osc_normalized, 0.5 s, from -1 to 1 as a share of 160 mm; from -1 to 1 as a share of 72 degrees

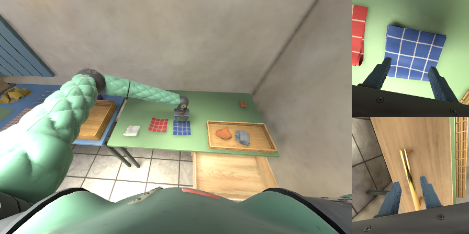R 120 -389 702, 94 -6 -35, 34 -2 94, 36. L 693 -46 897, 0 0 -100, -3 -100 0, 69. Base. Head 0 52. Camera 135 -5 1666, 61 0 -79, 0 -100 0

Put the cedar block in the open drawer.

[-0.179, 0.013, 0.070, 0.000, 0.000, 0.000, 0.29, 0.000, 0.000, 0.000, 0.000, 0.000, 0.000, -0.25, 0.000, 0.000, 0.000, 0.000, 0.000]
